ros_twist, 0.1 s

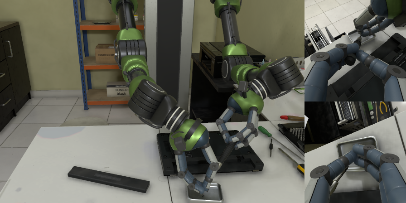R 854 -29 30, 44 25 -86, -21 -90 -37, 0, tips 0 -5 145, 12 4 146, -12 4 146. L 774 58 98, 68 -48 -56, -64 -76 -12, 0, tips 0 9 142, 12 -3 144, -12 -12 147. Camera 1342 -178 455, -91 6 -40, 7 100 1

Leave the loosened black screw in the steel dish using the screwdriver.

right_twist: {linear: {x: 0.000, y: 0.000, z: 0.000}, angular: {x: 0.00, y: 0.00, z: 0.00}}
right_gripper: {position: 0.000}
right_thumb: {thumb_x: 0.000, thumb_y: 0.000, thumb_z: 0.000}
right_index: {index_x: 0.000, index_y: 0.000, index_z: 0.000}
right_middle: {middle_x: 0.000, middle_y: 0.000, middle_z: 0.000}
left_twist: {linear: {x: 0.000, y: 0.000, z: 0.000}, angular: {x: 0.00, y: 0.00, z: 0.00}}
left_gripper: {position: 0.000}
left_thumb: {thumb_x: 0.000, thumb_y: 0.000, thumb_z: 0.000}
left_index: {index_x: 0.000, index_y: 0.000, index_z: 0.000}
left_middle: {middle_x: 0.000, middle_y: 0.000, middle_z: 0.000}
